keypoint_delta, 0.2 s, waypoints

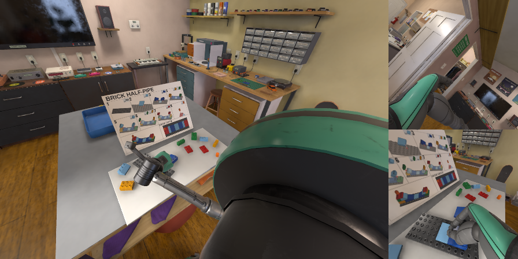R -150 511 388, -41 87 28, 59 1 81, 0, tips 16 39 125, 17 52 126, 7 43 69, -10 41 61, -22 40 56. L -483 127 -273, -31 2 95, 93 22 30, 96, tips 15 12 123, 21 -106 124, 4 -106 125, -13 -107 122, -28 -104 102. Base. Head -51 36. Camera 553, 2 62 79, 100 -4 0

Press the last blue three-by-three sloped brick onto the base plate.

R501489501497500496503501504t499491500i498514501m500500505r500500503l500499503 L500500500 B500500500
